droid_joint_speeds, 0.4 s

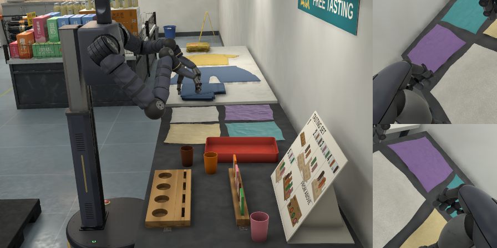R joints 37 8 -55 123 10 -110 49, 428 26 173, 0 0 -100, 97 23 0, 73, tips 15 3 125, 21 90 126, 4 91 125, -12 91 122, -28 92 108. L joints 30 65 -38 136 46 -74 42, 433 226 173, 0 0 -100, -96 29 0, 72, tips 15 -4 125, 21 -90 126, 4 -91 125, -12 -91 122, -28 -93 108. Torso joints 735. Base. Camera 420 -2106 785, 0 94 -35, 100 -1 -4

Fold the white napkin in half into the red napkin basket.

[0.00, 0.01, 0.01, 0.00, 0.01, 0.01, -0.01, 0.24, 0.000, 0.000, 0.000, 0.000, 0.000, 0.000, 0.000, 0.000, 0.000, 0.000, 0.000, 0.000, 0.000, 0.000, 0.000, 0.01, -0.02, -0.01, -0.01, -0.01, -0.01, 0.00, 0.24, 0.000, 0.000, 0.000, 0.000, 0.000, 0.000, 0.000, 0.000, 0.000, 0.000, 0.000, 0.000, 0.000, 0.000, 0.000, 0.000, 0.007, 0.000, 0.087]
